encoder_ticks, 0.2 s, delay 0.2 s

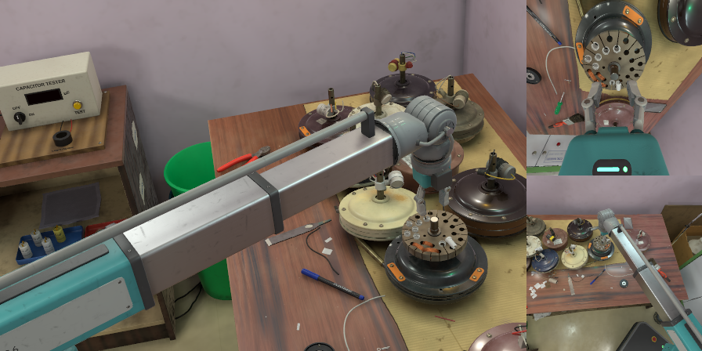R joints -69 202 205 2 -85 99, 364 847 966, 0 9 -100, 50 86 8, 36. Torso joints 660. Camera 820 -99 1811, -55 60 -58, 79 60 -13
1260,202,205,2067,1078,3176,36,660

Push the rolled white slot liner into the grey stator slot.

1262,205,208,2078,1071,3174,24,660
